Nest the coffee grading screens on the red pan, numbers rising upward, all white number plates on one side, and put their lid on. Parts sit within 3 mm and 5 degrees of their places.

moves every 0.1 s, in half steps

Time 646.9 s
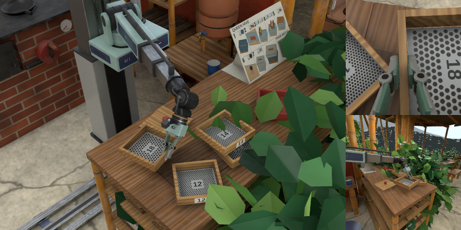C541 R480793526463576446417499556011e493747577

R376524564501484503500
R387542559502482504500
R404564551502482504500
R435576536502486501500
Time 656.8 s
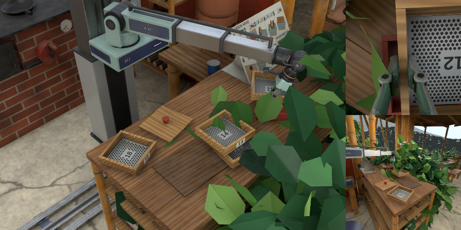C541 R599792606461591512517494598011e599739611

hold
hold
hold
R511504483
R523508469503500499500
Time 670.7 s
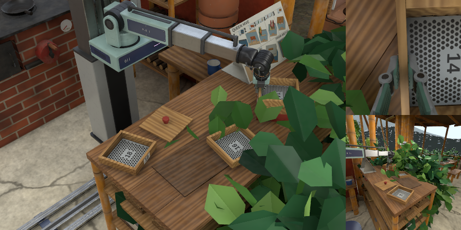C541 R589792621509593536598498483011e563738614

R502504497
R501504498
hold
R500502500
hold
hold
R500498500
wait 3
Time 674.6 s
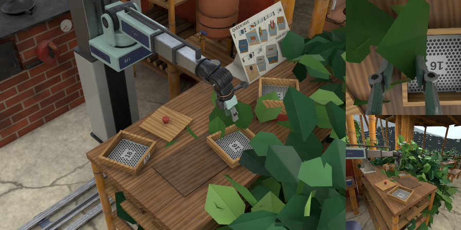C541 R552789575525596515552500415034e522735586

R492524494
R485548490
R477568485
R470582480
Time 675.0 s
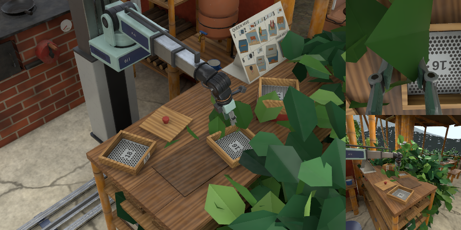C541 R550796574525596515552500415034e520740585

R466584480
R472568484
R481550490
R492528494
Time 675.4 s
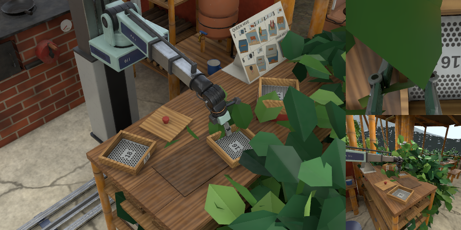C541 R545808571525596515552500415034e516750583

R497514498
hold
R500502500500500500466
R500500500
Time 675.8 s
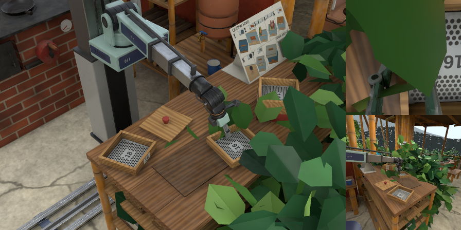C541 R545809571525596515552500415034e515752582

hold
hold
hold
hold
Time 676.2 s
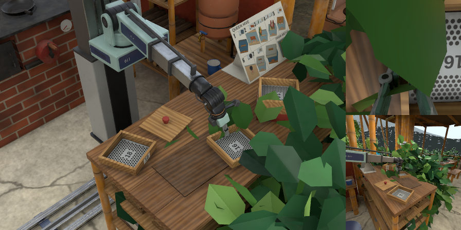C541 R545809571525596515552500415011e515752582

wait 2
R500490500
R500478500500498500500
R500462500500490500500
R500448500500480500500
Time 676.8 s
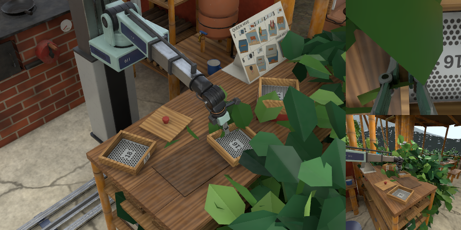C541 R545806571524596517555501416011e516750582

R500436500498468499500
R499432502498460499500
R499428502499454497500
R499428502501452498500
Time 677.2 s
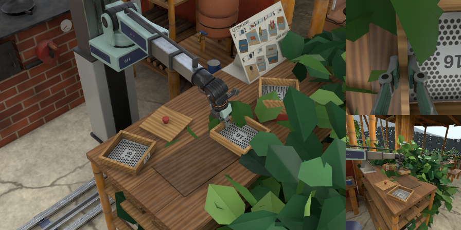C541 R544795571520596522572500431011e518741579

R500428500501450498500
R499428502500450500500
R502432504500450500500
R506436506500450500500
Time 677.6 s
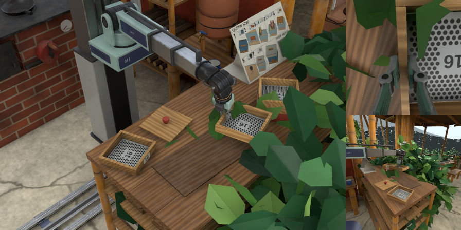C541 R545784572513595527589501454011e522731576

R513444509501450498500
R520452513501450498500
R527462518501450498500
R535468523500450500500
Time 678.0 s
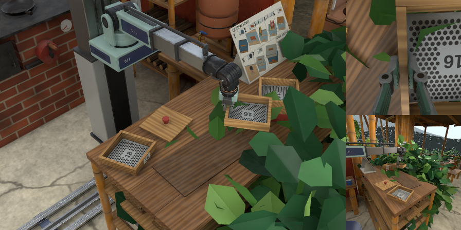C541 R548776574504595530598501482011e528724576

R541478529500450500500
R546484533500450500500
R552490537501450498500
R555494536501452498500
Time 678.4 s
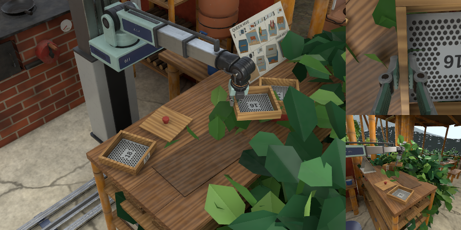C541 R556774579495595530599502510011e540722579

R558496539501452498500
R558496539501452498500
R558496539501450498500
R558496539503450499500
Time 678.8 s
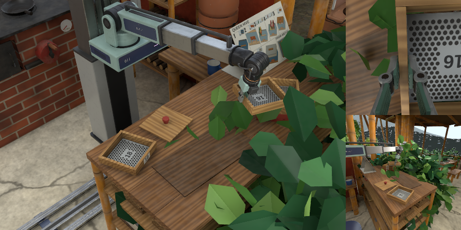C541 R565774585486595528593502538011e553721585

R558496539503450499500
R558496539503450499500
R558496539501450498500
R558496539501452498500
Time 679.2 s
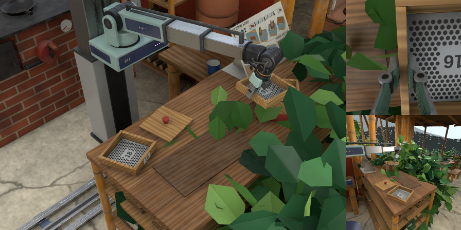C541 R575773591478595524578502563011e566721592

R558496539501452498500
R558496539500450500500
R557498537502450501500
R558498539502450501500
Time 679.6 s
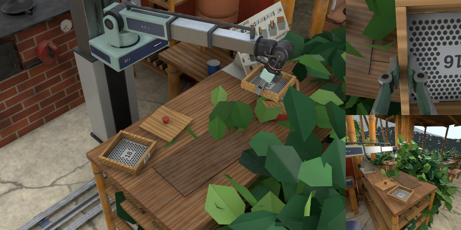C541 R585773597471594516557503582011e578721601

R560496537503450499500
R560496537501450498500
R557496537500452500500
R552496534500456500500
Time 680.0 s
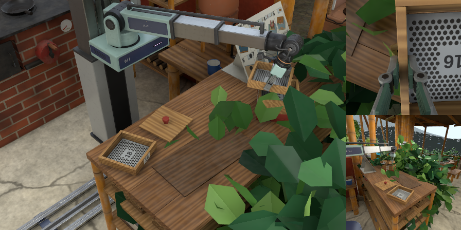C541 R593773603468594509535503594011e589721610

R542496528502466501500
R531498518503474499500
R518498509
R508498506
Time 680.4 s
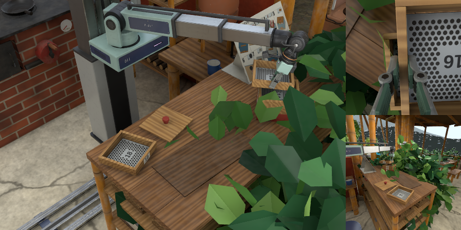C541 R599773606467594503518503598011e596721616

hold
hold
R500498500502500501500
hold
hold
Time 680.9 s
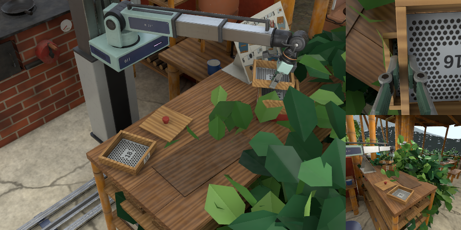C541 R599773606466594503518503598011e596721616

R510502481
R521508461
R529514449
R528518451502498501500
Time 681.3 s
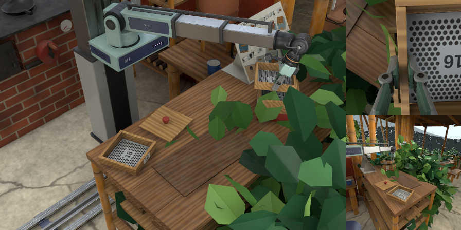C541 R602774602466594503518503598011e599722611

R523518458
R519520464
R513522477
R509522489
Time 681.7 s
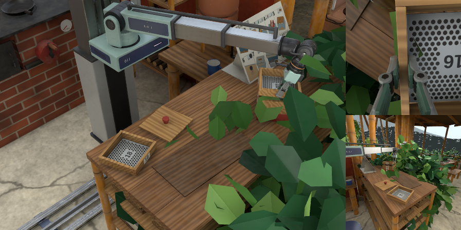C541 R605778595466594503517503599011e603725606

R511516502
R515510510
R512508510504500498500
R507510504506500494500
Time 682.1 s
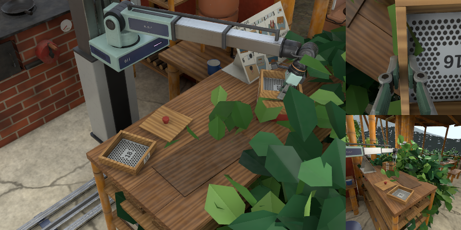C541 R607780596466594503517503599011e604727606

R500514500508500491500
R497516498508502488500
R497514498
R497510498
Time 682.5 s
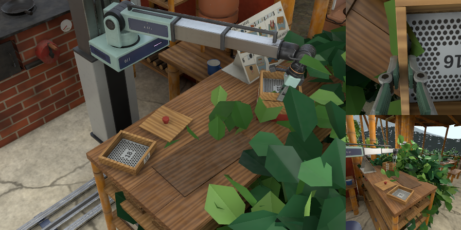C541 R607783596471595506517499599011e601729605

R498506499
R498504499503500499500
R500504500
hold
hold
R500498500
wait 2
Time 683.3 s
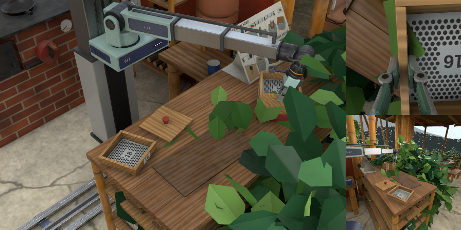C541 R607783596471595507517498598011e601729604

hold
R500500500500500500522
hold
hold
hold
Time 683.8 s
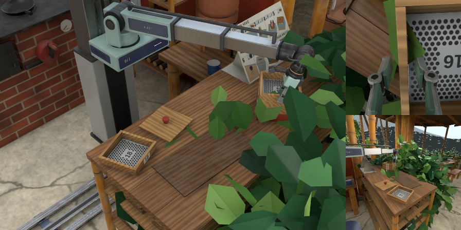C541 R607783596471596507517498598034e601729604

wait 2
R500496500
R500486500
R497464498500498500500
R491434496500492500500
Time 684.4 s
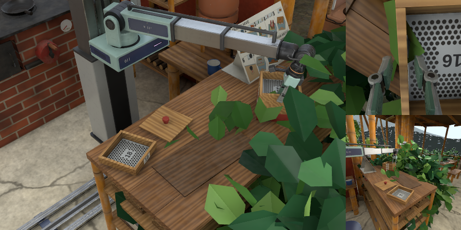C541 R606781596471595507517498599034e601727604

R473418490500484500500
R438428474499476502500
R405454459501470503500
R383484449501468503500
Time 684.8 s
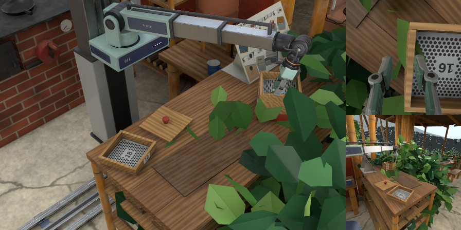C541 R598770592470595503506499600034e594718603

R375502446501468503500
R372514444498470503500
R372518444498470503500
R370518443499470502500
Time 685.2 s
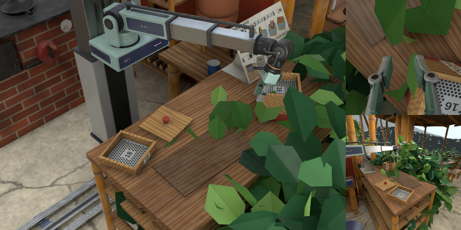C541 R578771584469595498488498599034e575719599

R370518443499470502500
R370518443499470502500
R370518443498470503500
R372516444498470503500
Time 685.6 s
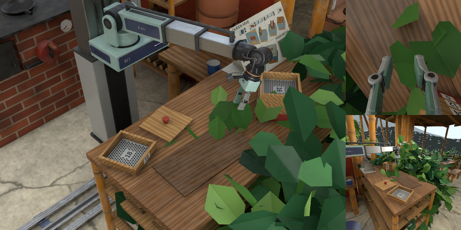C541 R556774574469595492471499596034e555722595

R372516444498470503500
R372518444499470502500
R370518443499470502500
R370518443497470501500
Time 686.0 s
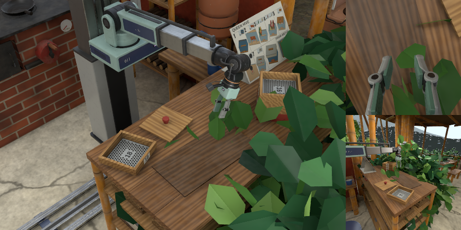C541 R535777565470594486455499589034e535725591

R372518444496470502500
R372518444496470502500
R372518444498470503500
R372516444499470502500
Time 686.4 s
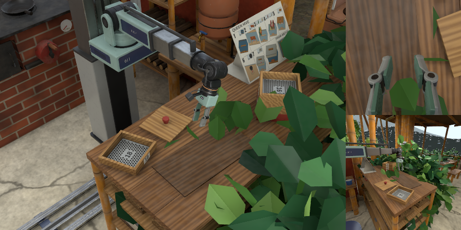C541 R514780556472594480441499581034e514727587

R372516444499470502500
R372516444497470501500
R370518443496472502500
R369518445496472502500
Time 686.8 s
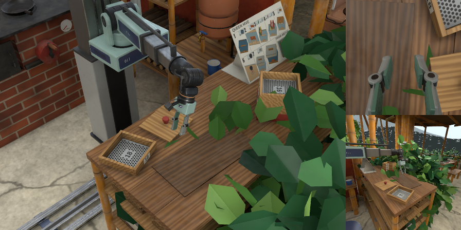C541 R492783547476594475428500569034e494730583

R371518446496470502500
R372518444497470501500
R373518445499470502500
R379520447499472502500
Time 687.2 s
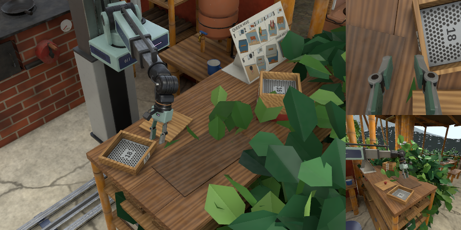C541 R471786538480593470417500556034e474733579

R396524455499474502500
R427528469497480501500
R459528482497486501500
R481520492
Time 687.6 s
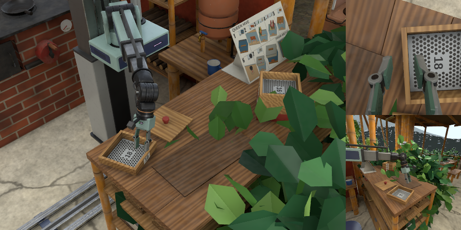C541 R457790532483593467411500545034e460737575

R494510498499496502500
R498504499
hold
hold
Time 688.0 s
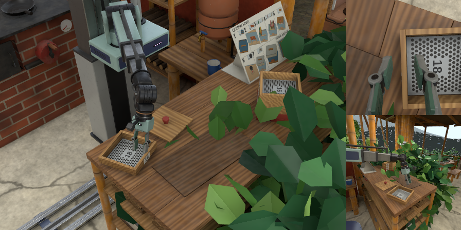C541 R456791532483593466410500544034e460738575

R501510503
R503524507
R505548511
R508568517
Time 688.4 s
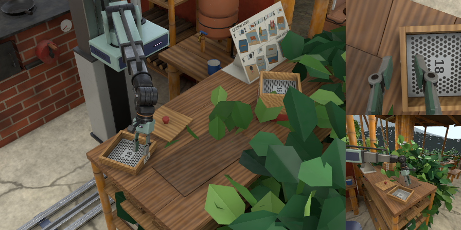C541 R457796533483593466410500544034e460741576

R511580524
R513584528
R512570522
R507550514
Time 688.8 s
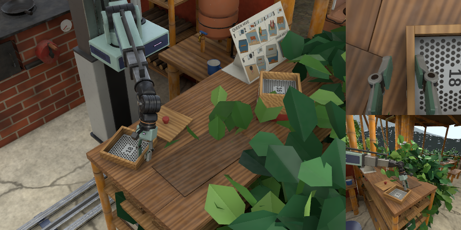C541 R459809537483593466410500544034e461751580

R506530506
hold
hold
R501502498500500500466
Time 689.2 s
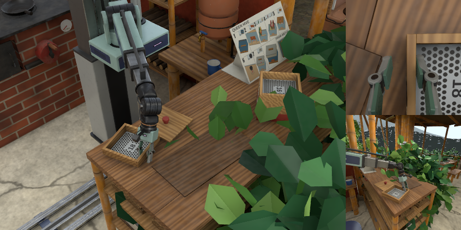C541 R459811538483593466410500544034e462754581

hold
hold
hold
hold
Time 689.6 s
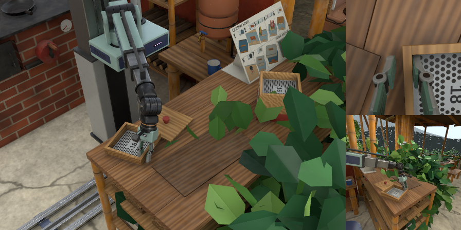C541 R459811538483593466410499544013e462755581

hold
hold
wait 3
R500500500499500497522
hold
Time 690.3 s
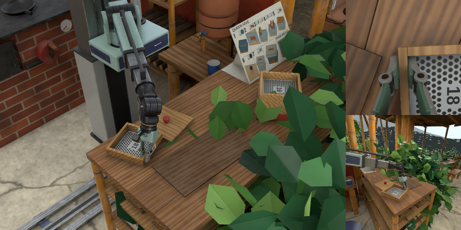C541 R459811538483593466410499544011e462755580

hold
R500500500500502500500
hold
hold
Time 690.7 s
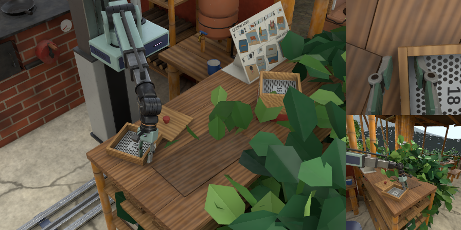C541 R459811537484593466410500544034e462754580

R501498506
R506498516
R516496537500498500500
R528498559
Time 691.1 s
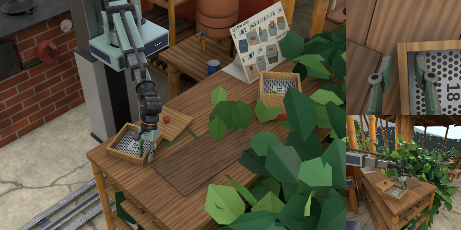C541 R460811539483593466410500544034e463754583

R531500569
R527502561500498500500
R518502541
R510502521
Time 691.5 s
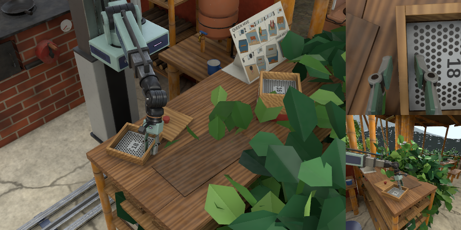C541 R465811550484593466410500543034e466754592

hold
hold
R500500500500500500466
hold
hold
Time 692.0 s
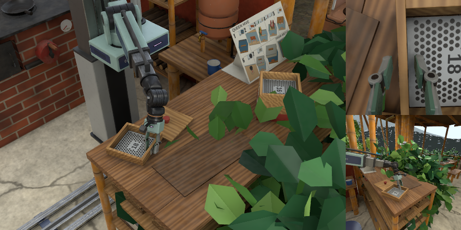C541 R465811551484593466410500543034e466754593

hold
hold
hold
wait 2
R500490500
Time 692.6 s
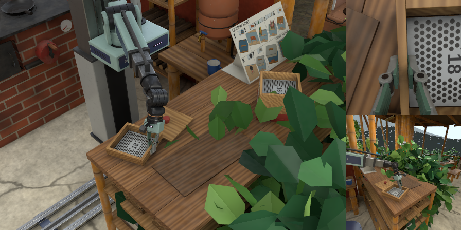C541 R465811551484593466410500543011e466754593

R499478502
R499456502500508500500
R499438502502518501500
R502422504501530503500
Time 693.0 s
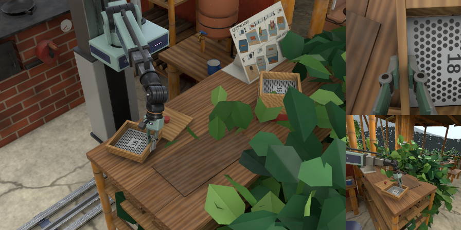C541 R465806551483593467411501547011e466750593

R508412506501538503500
R517412511501544503500
R526418515501546503500
R536428521501548503500
